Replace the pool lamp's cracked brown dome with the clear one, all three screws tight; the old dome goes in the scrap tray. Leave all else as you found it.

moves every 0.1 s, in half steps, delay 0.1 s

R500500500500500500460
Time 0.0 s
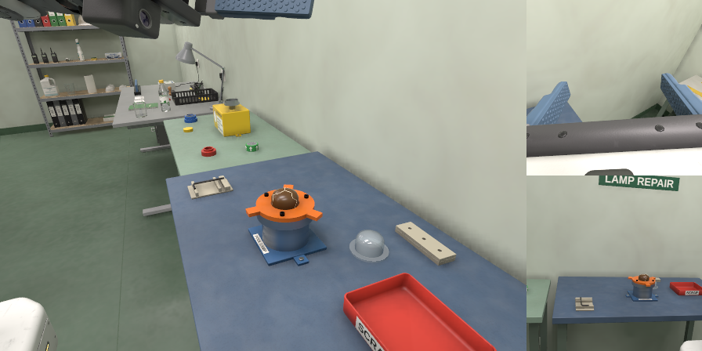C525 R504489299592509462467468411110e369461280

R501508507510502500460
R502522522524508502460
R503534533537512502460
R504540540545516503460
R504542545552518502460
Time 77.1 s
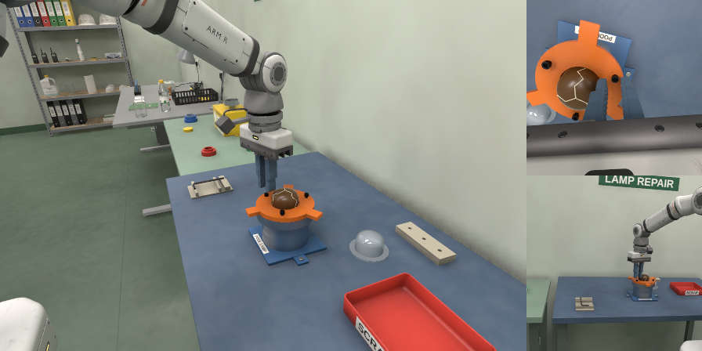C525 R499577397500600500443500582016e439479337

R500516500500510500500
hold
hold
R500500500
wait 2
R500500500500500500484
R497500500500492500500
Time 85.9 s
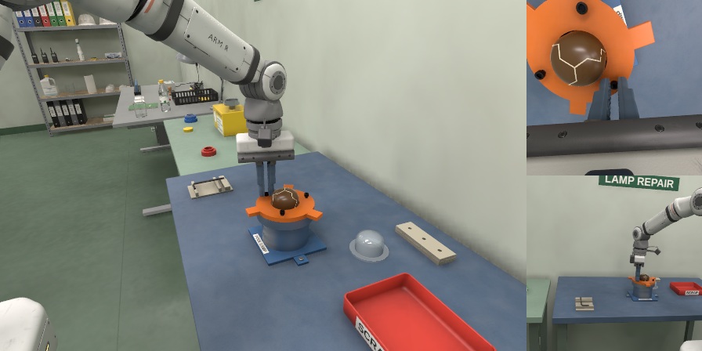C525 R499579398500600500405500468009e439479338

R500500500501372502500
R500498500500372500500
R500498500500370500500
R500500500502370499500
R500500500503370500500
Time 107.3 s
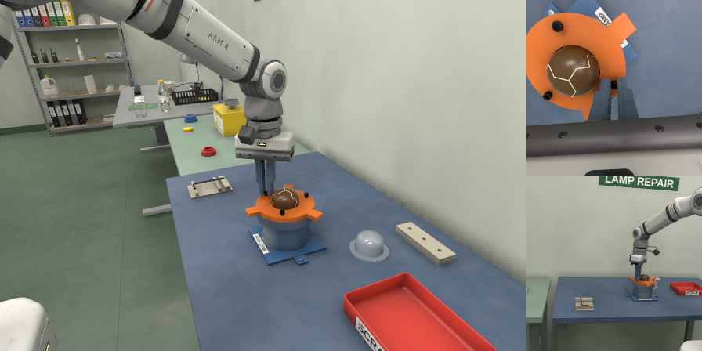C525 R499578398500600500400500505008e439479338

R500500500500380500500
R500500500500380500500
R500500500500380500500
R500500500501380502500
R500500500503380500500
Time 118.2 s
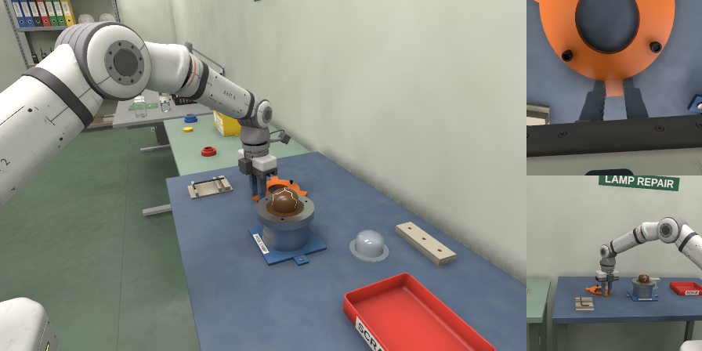C525 R493603435500600500559500420022e444507364

hold
R500500500500500500540
R500500500500500500540
R500500500500500500540
R499500498500500500540
R499500498500500500536
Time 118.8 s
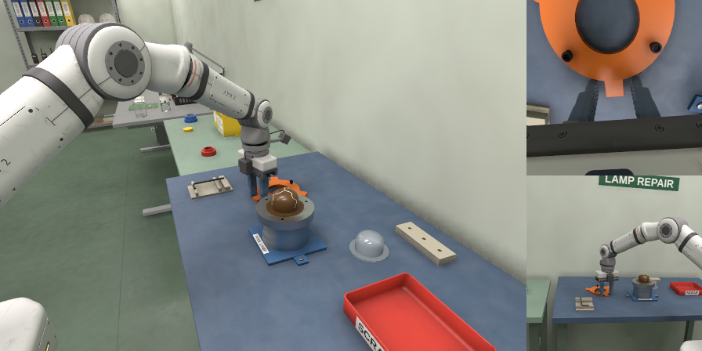C525 R493603435500600500559500420047e444507365

hold
hold
hold
hold
hold
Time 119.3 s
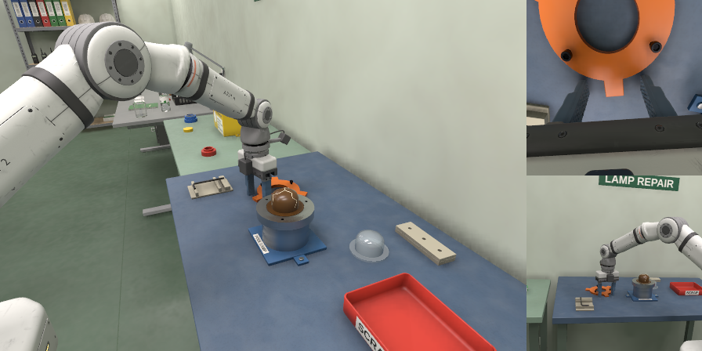C525 R493603435500600500559500420069e444507365

hold
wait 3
R500488500
R500458500
R501426492502504496500
R506404472510510487500
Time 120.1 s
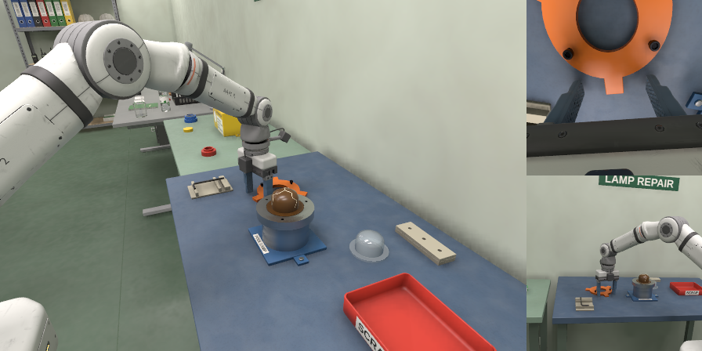C525 R493598435500600500559500419074e443503363

R509396453514518479500
R513394439516522472500
R514404431517524469500
R516426414517526466500
R518448397514528466500
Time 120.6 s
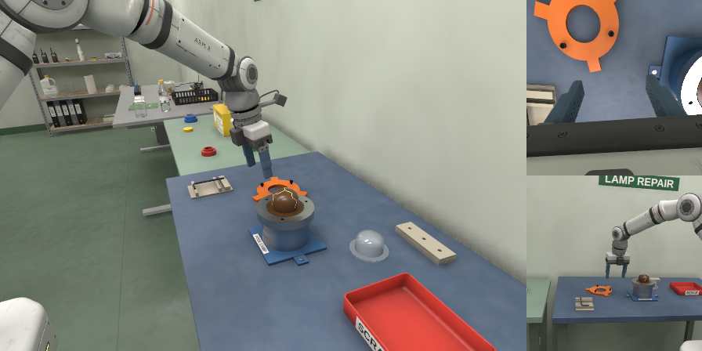C525 R496573422522597511545500411074e431478343

R518472384511526466500
R522490382509526465500
R526504383509524465500
R533520406506520472500
R539544449503512485500
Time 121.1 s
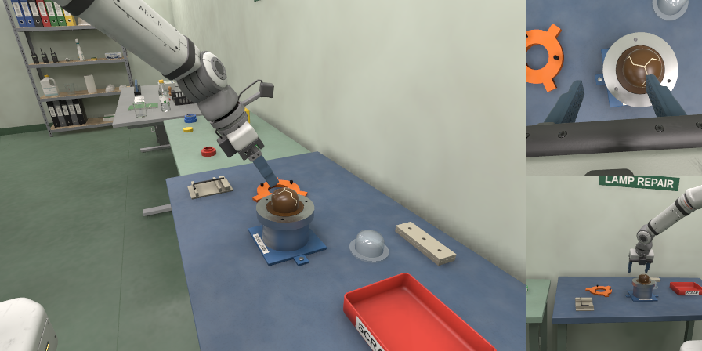C525 R502569393552584513524500403074e422466325

R543556487
R534548504499502498500
R522528503
R508512501
hold
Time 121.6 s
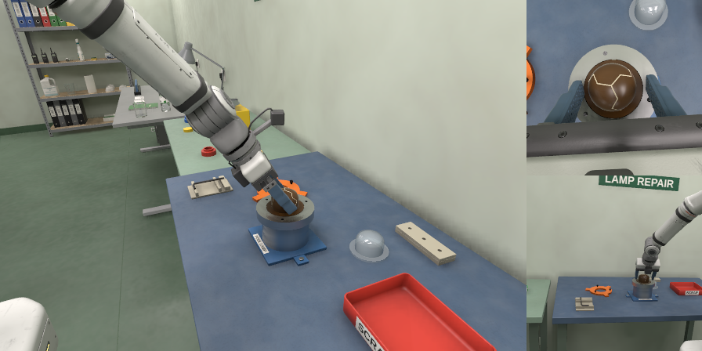C525 R510579390556582511520500402074e428470330

hold
hold
hold
R500500500500500500477
hold
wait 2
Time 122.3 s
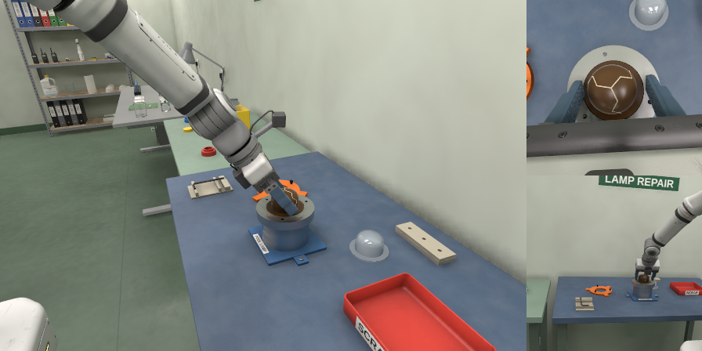C525 R510579390556582511520500402065e428470330

hold
hold
hold
hold
R500486500
R502470499
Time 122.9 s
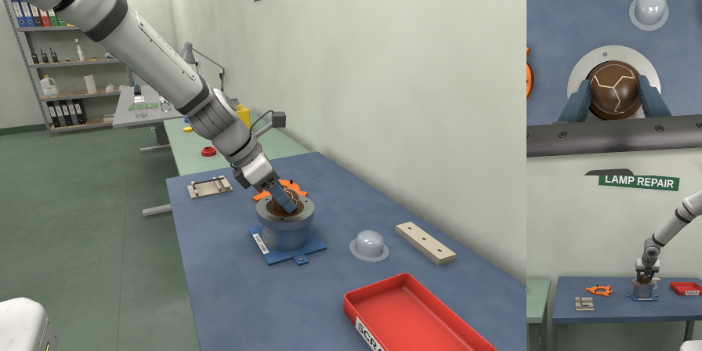C525 R510579390556582511520500402054e428470330

R503448495500502500500
R509440485500506500500
R528448458500512500500
R549470426500518500500
R566488405500520500500
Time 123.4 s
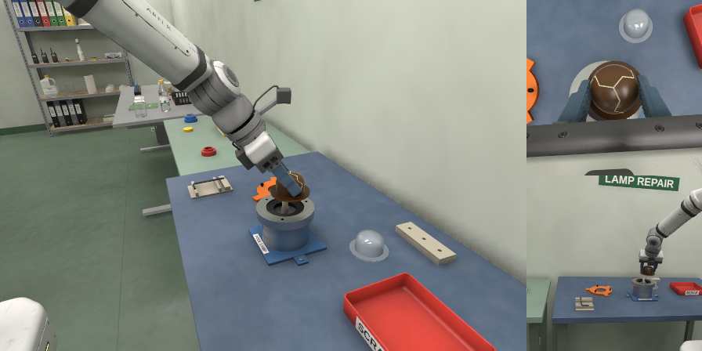C525 R515567382557582507513500401054e426467323

R566498403500520500500
R564506404500520500500
R564516404500522500500
R566524405499522498500
R564526407499520498500
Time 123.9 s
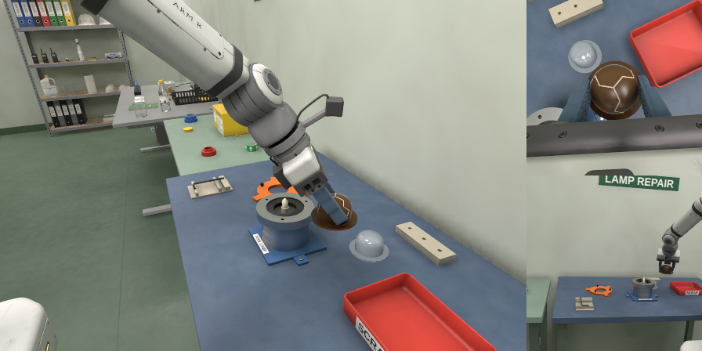C525 R532570357557582497495500400054e433468318

R563526405499520498500
R563528405500520500500
R559528410500520500500
R554524420500518500500
R542518434499514498500
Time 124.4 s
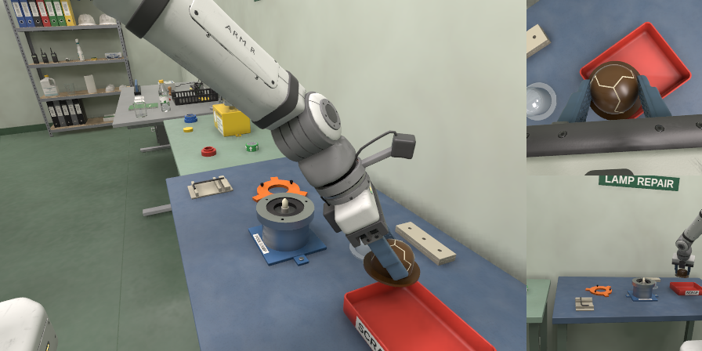C525 R547577334555582488478500402054e445473313

R533512451499510498500
R517506474
R507502489
hold
hold
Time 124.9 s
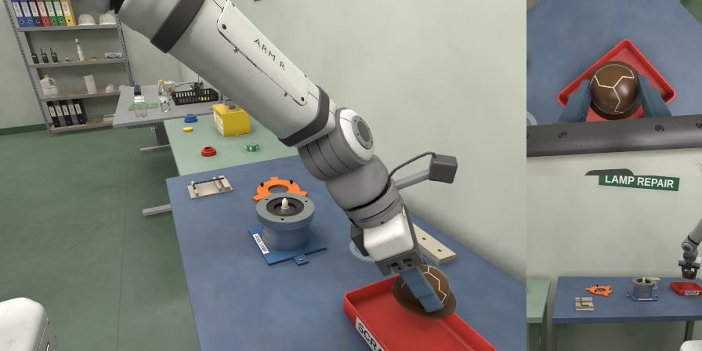C525 R552579328555582485474500403054e448475312

hold
R495528504
R492558506502502499500
R492578506
R495574504
R497556500
